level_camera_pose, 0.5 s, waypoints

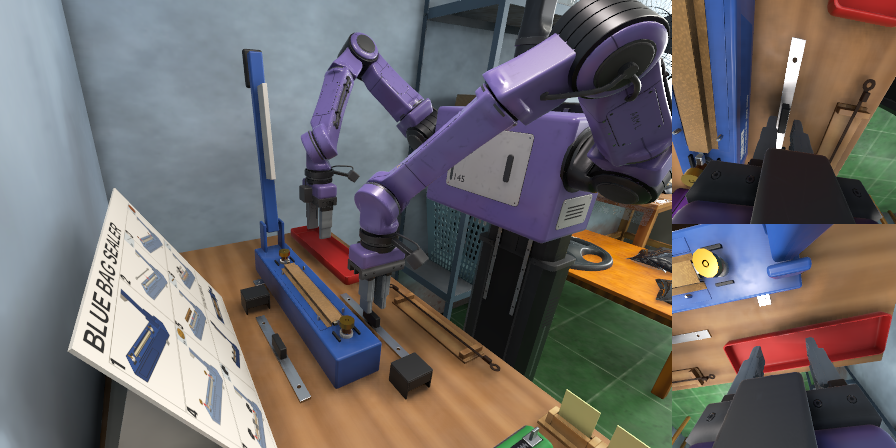R -34 330 791, 0 100 0, -49 0 87, 60. L 83 380 549, 0 100 0, 88 0 48, 22. Base. Camera 1231, 1 37 93, 100 -3 0
R491582448500600500451500587060 L521595387500600500588500548022 B500500500

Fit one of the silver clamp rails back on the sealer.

R491583448 L521603387500600500588500548022
